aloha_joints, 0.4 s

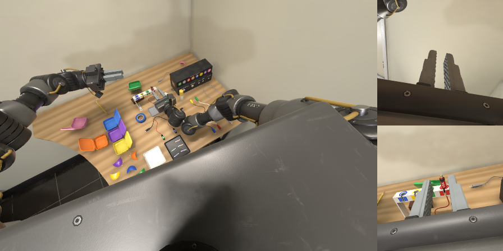R joints 46 11 -114 67 68 -35 -124, 642 -44 933, 97 24 0, 24 -97 0, 26. L joints 70 23 -88 47 -20 75 53, 640 82 1106, -18 -98 0, 98 -18 -1, 14. Torso joints 857. Base. Head -22 64. Camera 107 -23 1531, 40 -16 -90, -38 -93 0
[1.227, 0.409, -1.534, 0.825, -0.346, 1.311, 0.922, 0.12, 0.810, 0.185, -1.998, 1.167, 1.190, -0.616, -2.166, 0.23, 0.857, 0.000, 0.000, 0.000, -0.385, 1.119]

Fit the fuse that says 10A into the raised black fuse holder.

done
